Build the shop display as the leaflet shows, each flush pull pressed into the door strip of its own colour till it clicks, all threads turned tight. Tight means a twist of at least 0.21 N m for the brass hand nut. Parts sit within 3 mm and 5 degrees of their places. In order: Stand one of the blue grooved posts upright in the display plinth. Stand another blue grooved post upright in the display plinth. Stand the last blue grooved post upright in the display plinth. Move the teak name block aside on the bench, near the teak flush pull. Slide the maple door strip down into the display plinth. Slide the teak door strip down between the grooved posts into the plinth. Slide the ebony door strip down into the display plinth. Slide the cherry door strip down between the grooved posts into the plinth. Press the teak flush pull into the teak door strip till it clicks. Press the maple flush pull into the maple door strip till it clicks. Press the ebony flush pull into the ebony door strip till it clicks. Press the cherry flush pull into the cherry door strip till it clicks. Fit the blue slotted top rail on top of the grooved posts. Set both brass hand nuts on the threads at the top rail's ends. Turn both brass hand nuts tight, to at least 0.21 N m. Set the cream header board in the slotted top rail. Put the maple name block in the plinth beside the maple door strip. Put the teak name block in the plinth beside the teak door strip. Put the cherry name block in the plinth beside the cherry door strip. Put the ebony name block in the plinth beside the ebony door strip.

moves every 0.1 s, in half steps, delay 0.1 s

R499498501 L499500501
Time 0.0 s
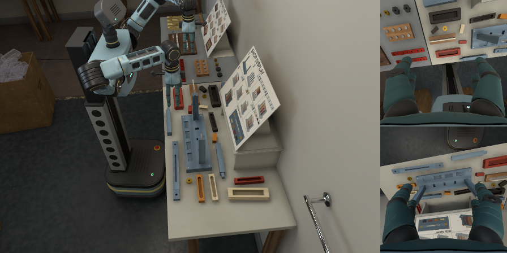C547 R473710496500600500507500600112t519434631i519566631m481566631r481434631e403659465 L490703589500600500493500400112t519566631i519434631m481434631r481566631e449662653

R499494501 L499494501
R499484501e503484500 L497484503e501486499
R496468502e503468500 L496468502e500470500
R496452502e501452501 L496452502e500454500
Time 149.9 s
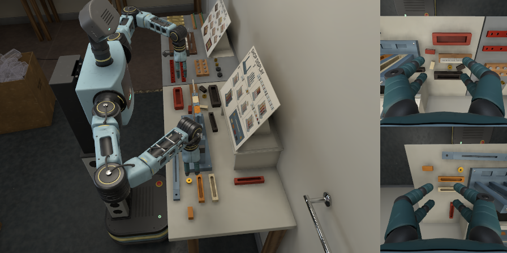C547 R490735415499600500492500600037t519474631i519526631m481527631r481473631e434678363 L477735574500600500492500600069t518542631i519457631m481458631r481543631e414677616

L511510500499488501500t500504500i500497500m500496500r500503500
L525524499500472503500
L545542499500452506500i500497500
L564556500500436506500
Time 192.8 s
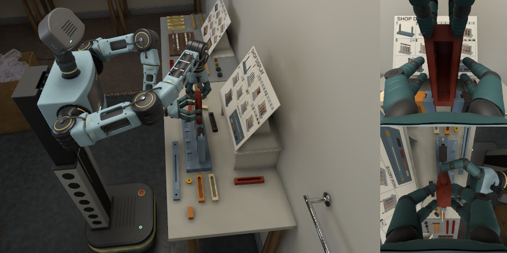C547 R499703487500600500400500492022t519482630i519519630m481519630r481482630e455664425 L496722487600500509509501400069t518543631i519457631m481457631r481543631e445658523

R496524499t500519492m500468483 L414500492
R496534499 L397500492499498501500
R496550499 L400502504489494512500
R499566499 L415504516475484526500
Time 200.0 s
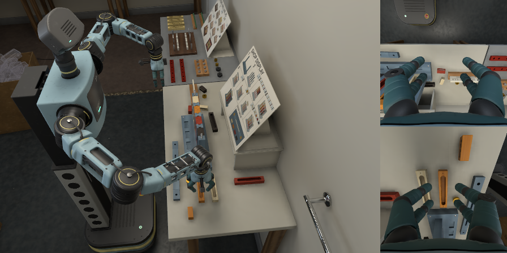C547 R498772414499600505400499494042t519471631i519529631m481529631r481471631e440692369 L448735557499600500492500600069t518543631i519457631m481457631r481543631e385676599

hold
hold
hold
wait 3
R499512499
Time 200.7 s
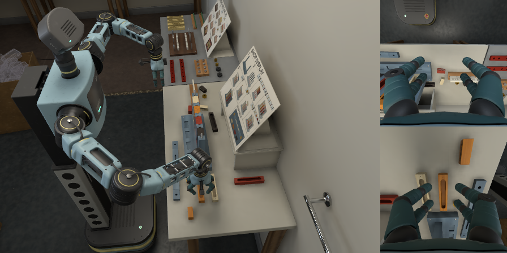C547 R498772414500600505400500494042t519471631i519529631m481529631r481471631e440692369 L448735557499600500492500600069t518543631i519457631m481457631r481543631e385676599

R500526500
R500544500501500501500
R500556500
R500560500
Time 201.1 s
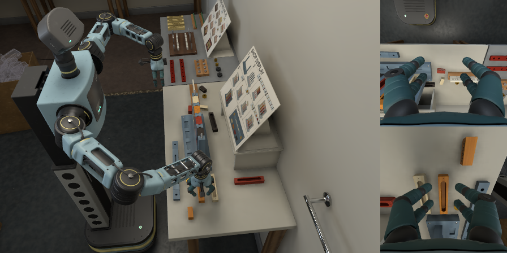C547 R499779414499600505400499494042t519471631i519529631m481529631r481471631e440695371 L448735557499600500492500600069t518543631i519457631m481457631r481543631e385676599

R499556501
R497544500
R496532502
R497516500
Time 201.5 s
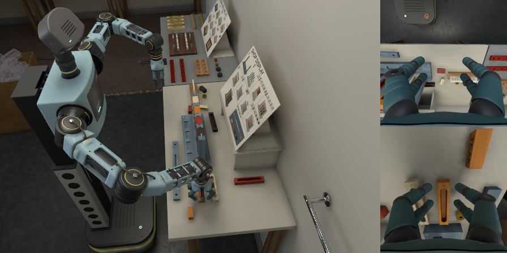C547 R499788414499600505400499494042t519471631i519529631m481529631r481471631e441699374 L448735557499600500492500600069t518543631i519457631m481457631r481543631e385676599

hold
hold
R499500499t500506500i500494500m500494500r500506500
Rt500503500i500497500m500497500r500503500
Rt500509498i500487497m500488497r500512497
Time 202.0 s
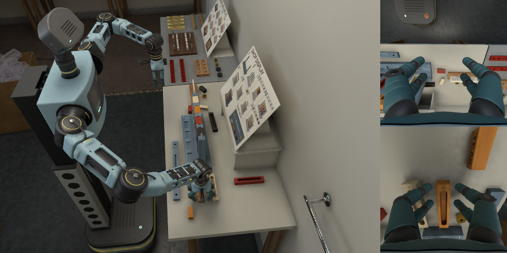C547 R499788414499600505400500494037t519474631i519527631m481527631r481473631e441699374 L448735557499600500492500600069t518543631i519457631m481457631r481543631e385676599

Rt500506500i500495500m500495500r500505500
Ri500495500
Rt500503501i500502501m500498501r500497501
Rt500504499i500493499m500494499r500506499
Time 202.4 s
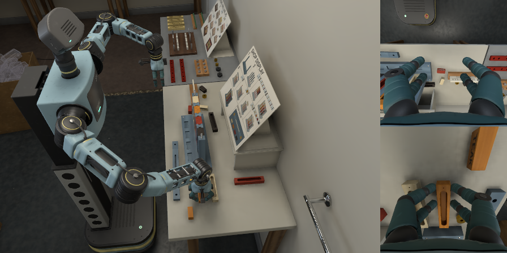C547 R499788414499600505400500494025t519479631i519521631m481521631r481479631e441699374 L448735557499600500492500600069t518543631i519457631m481457631r481543631e385676599

Rt500511495i500482493m500483494r500517494
Rt500517492i500472487m500474488r500527488
Rt500517492i500472486r500526488
Ri500473487
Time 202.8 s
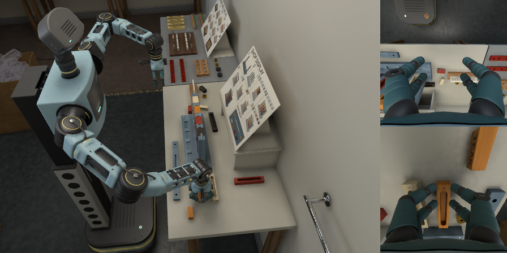C547 R499788414499600505400500494021t519482630i519519630m481518630r481481630e441699374 L448735557499600500492500600069t518543631i519457631m481457631r481543631e385676599

hold
Rr500524489
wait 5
R500500500
hold
hold
hold
R497478497
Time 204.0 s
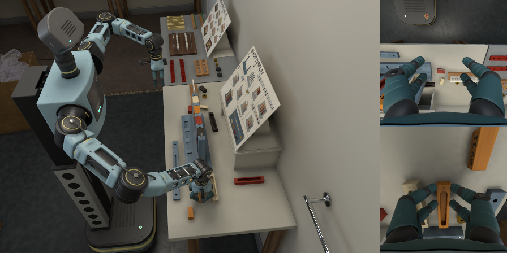C547 R499789414499600505400500494021t519482630i519519630m481518630r481481630e441699374 L448735557499600500492500600069t518543631i519457631m481457631r481543631e385676599

R497456497
R497436497499498499500
R496428499497496497500
R486420509491488489500e494456475
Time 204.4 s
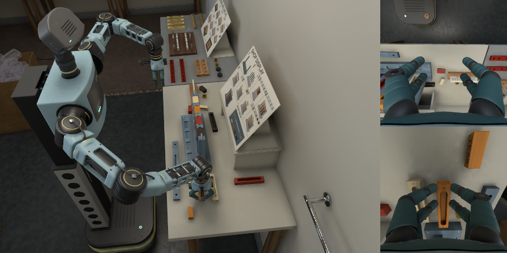C547 R499780414500600504400501493021t519482630i519519630m481518630r481481630e440696371 L448735557499600500492500600069t518543631i519457631m481457631r481543631e385676599

R471416522483476478500e485456469
R450422541471458461500e484460471
R435430557462444447500
R432446565459442441500
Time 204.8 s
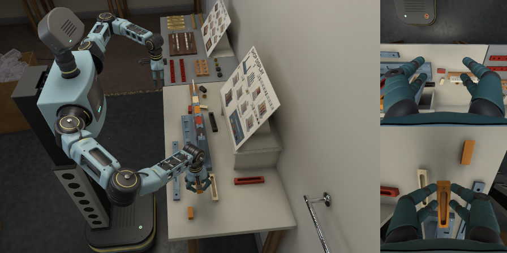C547 R494768418516599494404514476021t519482630i519519630m481518630r481481630e437689365 L448735557499600500492500600069t518543631i519457631m481457631r481543631e385676599

R442456566463446443500
R457470556472458451500t499515494i500472486
R470480543481468462500
R482490524490482476500
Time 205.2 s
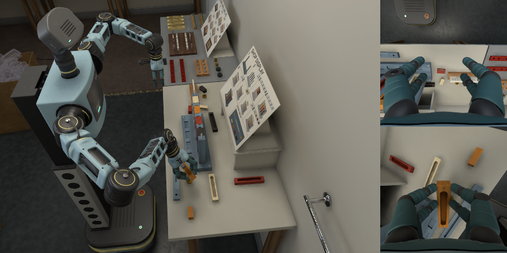C547 R485760429552584485426536443021t519482630i519519630m481518630r481481630e439689367 L448735557499600500492500600069t518543631i519457631m481457631r481543631e385676599

R489496512
R496498504
R497500500500498500500
hold
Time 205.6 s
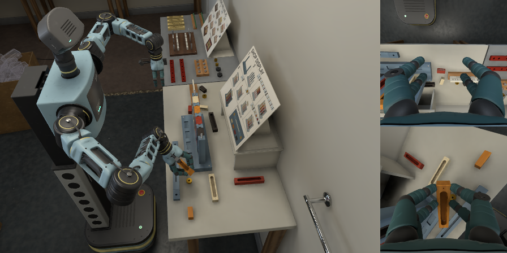C547 R484759430557581485430538440021t518482630i519519630m481518630r481481630e439690367 L448735557499600500492500600069t518543631i519457631m481457631r481543631e385676599

hold
B500501500
B500507500
B500519499
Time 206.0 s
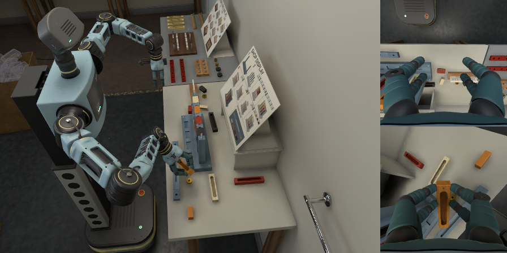C547 R484759430557581486430538439021t518482630i519519630m481518630r481481630e439690368 L448735557499600500492500600069t518543631i519457631m481457631r481543631e385676600

B501533499
B501544499
B501552499
B500557498
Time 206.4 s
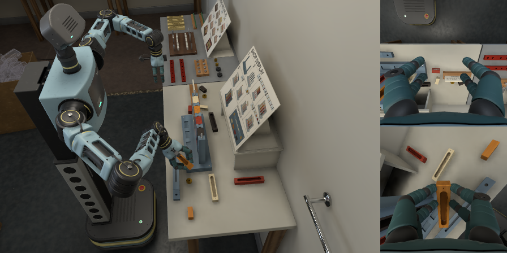C547 R483759444557581486430538439021t518482630i519519630m481518630r481481630e438690385 L448735571499600500492500600069t518543631i519457631m481457631r481543631e384676616

B501557498
B501552499
B501544499
R500500494 B500534499
